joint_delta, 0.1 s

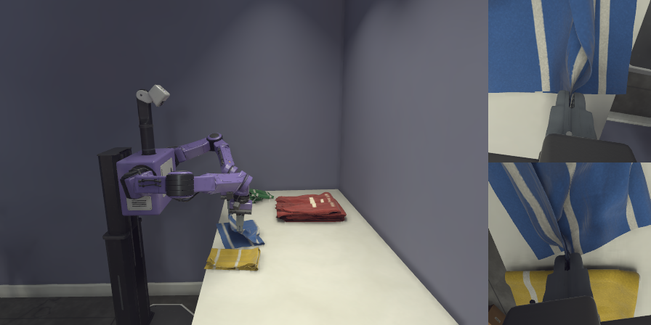R joints 104 43 70 104 -49 -96 -4, 473 -161 887, -9 0 -100, 100 1 -9, 3. L joints 109 34 64 116 -58 -84 11, 415 87 869, -1 0 -100, -100 -1 1, 3. Torso joints 702. Base. Camera 559 -1463 1456, -4 98 -21, 100 4 -3

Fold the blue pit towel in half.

R526502511495509484502497 L521494519446562459459502 T499 B500500500
